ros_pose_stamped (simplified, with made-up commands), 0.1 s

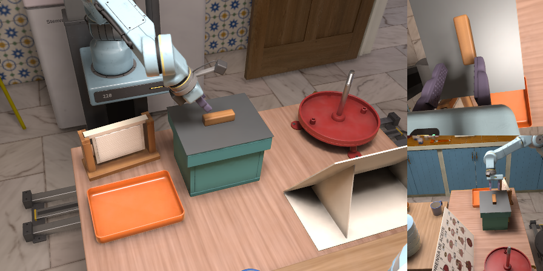R 661 154 247, 1 57 -82, 100 -2 0, 42. Base. Camera 1419 -116 878, -70 25 -67, 31 95 2
pose: {position: {x: 0.6612, y: 0.1544, z: 0.2473}, orientation: {x: -0.681, y: -0.669, z: -0.213, w: 0.207}}
gripper: {position: 0.0420}
base: {forward: 0.0000, left: 0.0000, turn_left: 0.000}

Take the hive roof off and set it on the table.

pose: {position: {x: 0.6695, y: 0.1669, z: 0.2478}, orientation: {x: -0.669, y: -0.676, z: -0.224, w: 0.215}}
